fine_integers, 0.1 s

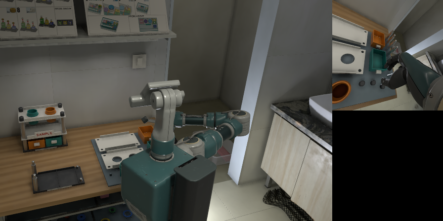R 430 -396 144, 0 1 -100, 66 -75 0, 32, tips 15 24 125, 24 70 125, 6 71 126, -10 40 66, -21 39 59. Base. Camera -563 638 1092, 61 -64 -47, -70 -72 7
43040,-39613,14360,-29314,-11091,-109,3172,1508,2361,12471,2392,6991,12545,620,7075,12569,-981,4040,6606,-2115,3928,5938,0,0,0

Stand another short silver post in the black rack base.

41163,-44988,14285,-29907,-9559,-16,3203,1497,2370,12471,2389,6994,12546,617,7079,12565,-987,4060,6557,-2086,3932,5944,12,-14,0
